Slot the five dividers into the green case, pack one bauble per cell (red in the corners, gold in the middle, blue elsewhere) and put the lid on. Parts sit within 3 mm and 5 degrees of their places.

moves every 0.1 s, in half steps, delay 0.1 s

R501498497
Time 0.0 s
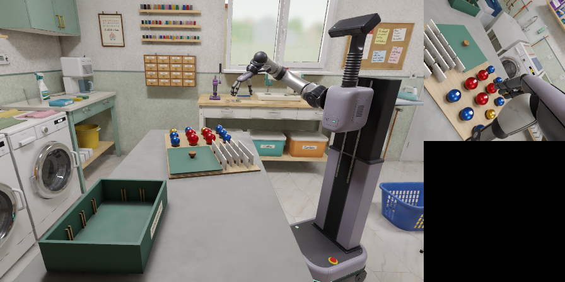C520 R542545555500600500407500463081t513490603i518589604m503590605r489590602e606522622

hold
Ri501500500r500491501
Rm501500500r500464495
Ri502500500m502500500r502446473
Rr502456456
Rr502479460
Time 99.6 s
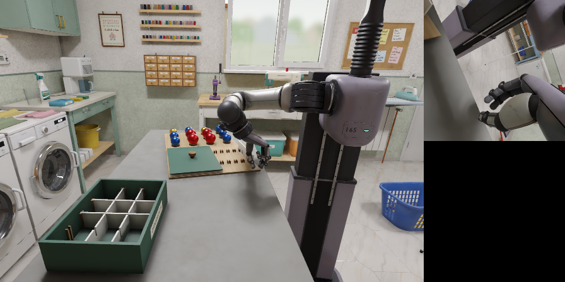C520 R540583426505598480598500522013t513526605i520552605m505552605r491534555e531543498

B432491499
B433491499
B435491498
B438492498
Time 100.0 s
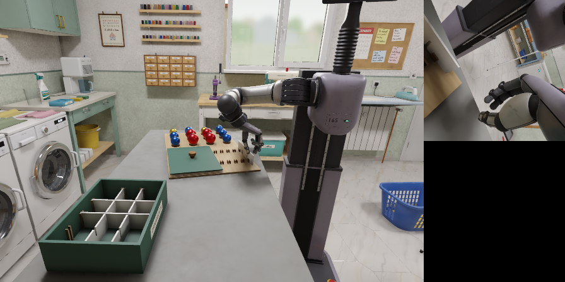C520 R540583457505598480598500522013t513526605i520552605m505552605r491534555e532543529

B443493499
B449493499
B455494499
B462495499
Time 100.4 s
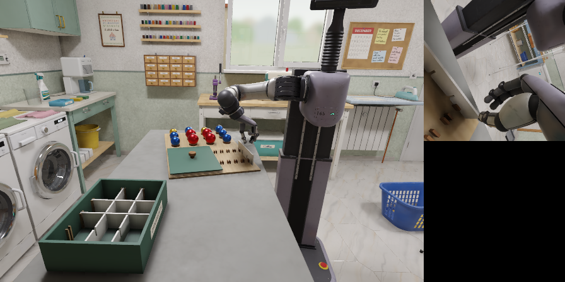C520 R541583483505598480598500521013t513526605i520552605m505552605r491534555e533543555

B470496499
B479497500
B489498500
hold
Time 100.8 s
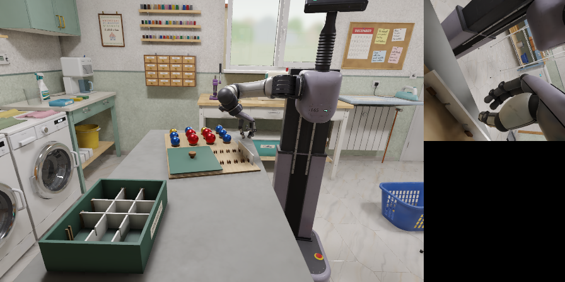C520 R541583498505598480598500521013t513526605i520552605m505552605r491534555e533543569

hold
hold
hold
hold
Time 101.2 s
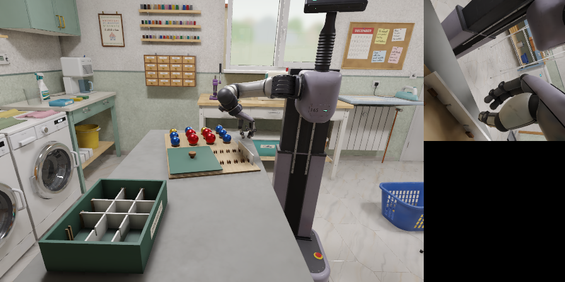C520 R541583497505598480598500521013t513526605i520552605m505552605r491534555e533543570

hold
hold
R501516491
R501532487500498500500
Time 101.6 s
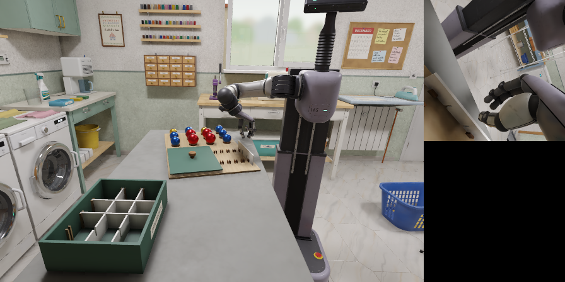C520 R541583498505598480598500521013t513526605i520552605m505552605r491534555e533543570

R501546485
R501552485
R500550489
R502546493t500506499i500496500m500497500
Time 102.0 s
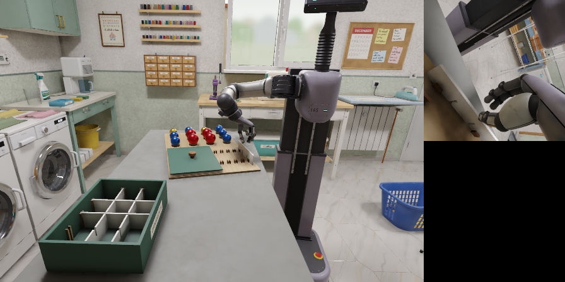C520 R541589496505598480598499522013t513526605i520552605m505552605r491534555e532543568

R501540497t500507499i500495500m500496500
R502532499i500495500m500496501
R502524499t500504500i500494500m500496500
R502516499t500503500i500494500m500495500
